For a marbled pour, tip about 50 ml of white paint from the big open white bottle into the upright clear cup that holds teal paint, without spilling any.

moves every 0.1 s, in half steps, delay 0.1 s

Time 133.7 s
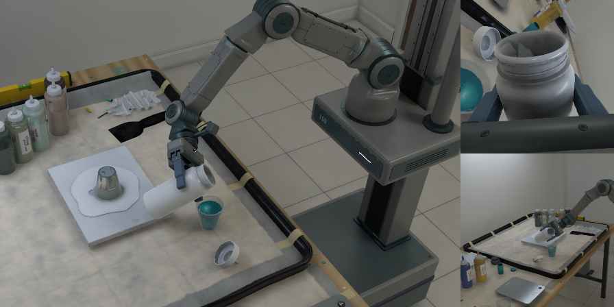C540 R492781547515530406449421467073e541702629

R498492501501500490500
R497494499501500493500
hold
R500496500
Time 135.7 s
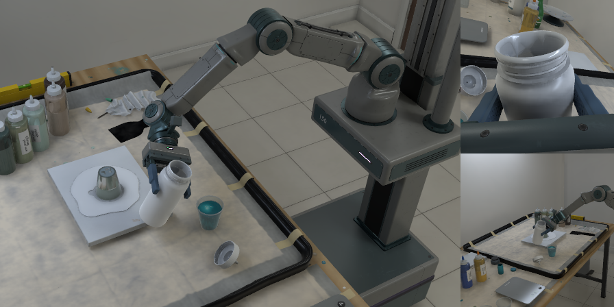C540 R480775539518525405411464473073e538711625

R453500453499522466500
R449500450498526467500
R447502447495528471500
R449504442494530473500
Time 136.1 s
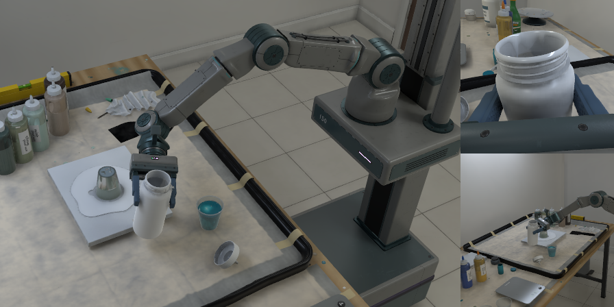C540 R471775529508521403402486488073e536719620

R450510439494534478500
R454512434496538484500
R464524440498534492500
R477542458499524498500
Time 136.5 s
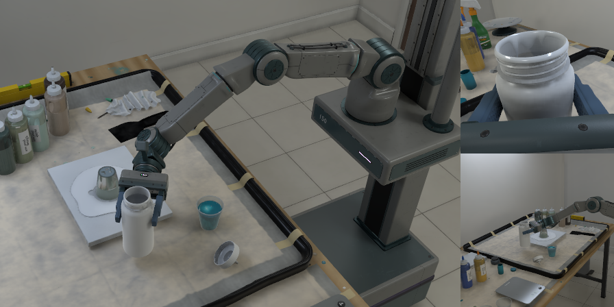C540 R461778516488518402401499512073e536727615

R487552477500514500500
R494542494
R499526498
R501512502
